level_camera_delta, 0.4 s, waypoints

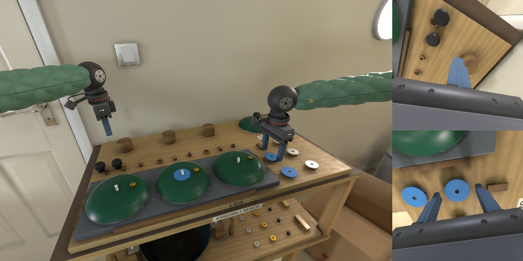R 267 404 557, 0 100 0, -36 0 93, 68. L -344 312 596, 0 100 0, -52 0 86, 0. Base. Camera 455, -2 47 88, 100 4 0

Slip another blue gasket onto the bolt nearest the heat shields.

R502509499500500500500 L500500500500500500500 B500500500
